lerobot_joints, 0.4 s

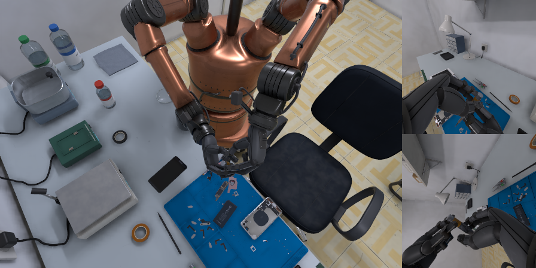R joints 10 55 24 94 139 44 -55, 663 29 251, 36 79 49, 85 -6 -53, 15, tips 13 26 105, 20 54 105, 6 53 105, -9 34 55. L joints -10 39 9 75 -43 27 83, 674 16 279, 25 -62 -74, -88 -47 9, 8, tips 13 -25 105, 21 -45 106, 5 -45 105, -9 -36 49. Torso joints 40. Camera 874 -42 793, -47 -3 -88, -13 99 3
{"right_j1.pos": 10.5, "right_j2.pos": 54.7, "right_j3.pos": 24.2, "right_j4.pos": 93.7, "right_j5.pos": 139.4, "right_j6.pos": 44.0, "right_j7.pos": -54.6, "right_grip.pos": 18, "right_thumb_x.pos": 13.1, "right_thumb_y.pos": 26.2, "right_thumb_z.pos": 104.9, "right_index_x.pos": 20.0, "right_index_y.pos": 54.0, "right_index_z.pos": 105.2, "right_middle_x.pos": 5.5, "right_middle_y.pos": 53.1, "right_middle_z.pos": 105.3, "right_ring_x.pos": -8.5, "right_ring_y.pos": 33.8, "right_ring_z.pos": 55.4, "left_j1.pos": -10.1, "left_j2.pos": 39.3, "left_j3.pos": 9.3, "left_j4.pos": 74.5, "left_j5.pos": -43.1, "left_j6.pos": 26.6, "left_j7.pos": 82.8, "left_grip.pos": 10, "left_thumb_x.pos": 13.2, "left_thumb_y.pos": -24.6, "left_thumb_z.pos": 104.9, "left_index_x.pos": 21.4, "left_index_y.pos": -44.6, "left_index_z.pos": 105.7, "left_middle_x.pos": 4.7, "left_middle_y.pos": -45.3, "left_middle_z.pos": 104.7, "left_ring_x.pos": -8.8, "left_ring_y.pos": -35.6, "left_ring_z.pos": 48.6, "t1.pos": 40.4}

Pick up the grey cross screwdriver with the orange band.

{"right_j1.pos": 10.5, "right_j2.pos": 54.7, "right_j3.pos": 24.1, "right_j4.pos": 93.8, "right_j5.pos": 139.4, "right_j6.pos": 44.0, "right_j7.pos": -54.6, "right_grip.pos": 1, "right_thumb_x.pos": 12.1, "right_thumb_y.pos": 33.4, "right_thumb_z.pos": 104.5, "right_index_x.pos": 20.0, "right_index_y.pos": 46.9, "right_index_z.pos": 105.3, "right_middle_x.pos": 5.5, "right_middle_y.pos": 45.7, "right_middle_z.pos": 105.3, "right_ring_x.pos": -8.5, "right_ring_y.pos": 33.8, "right_ring_z.pos": 55.5, "left_j1.pos": -10.1, "left_j2.pos": 39.3, "left_j3.pos": 9.3, "left_j4.pos": 74.5, "left_j5.pos": -43.1, "left_j6.pos": 26.6, "left_j7.pos": 82.8, "left_grip.pos": 0, "left_thumb_x.pos": 15.3, "left_thumb_y.pos": -35.2, "left_thumb_z.pos": 102.1, "left_index_x.pos": 19.1, "left_index_y.pos": -38.0, "left_index_z.pos": 103.1, "left_middle_x.pos": 4.6, "left_middle_y.pos": -42.1, "left_middle_z.pos": 103.2, "left_ring_x.pos": -8.7, "left_ring_y.pos": -34.9, "left_ring_z.pos": 49.2, "t1.pos": 40.4}
